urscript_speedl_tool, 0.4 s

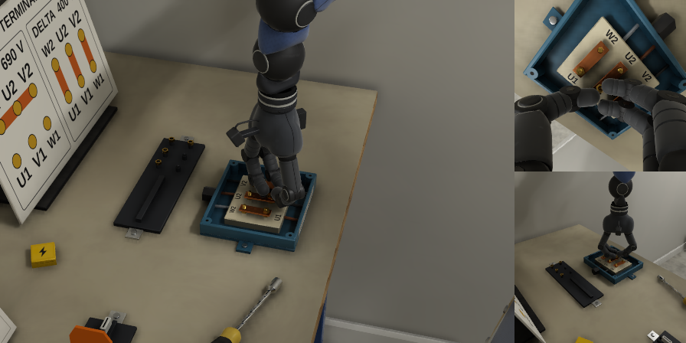R 44 885 1105, 0 100 0, -45 0 89, 0, tips 0 -12 158, 15 11 160, -15 8 159. Base. Camera 1718, 1 60 80, 100 -2 0

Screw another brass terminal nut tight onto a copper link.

speedl(in_tool([-0.002, -0.001, -0.003, 0.00, 0.00, 0.00]), a=5)
rq_move(255)
set_thumb([0.000, 0.000, 0.000])
set_index([0.000, 0.000, 0.000])
set_middle([0.000, 0.000, 0.000])
set_base([0.000, 0.000, 0.000])
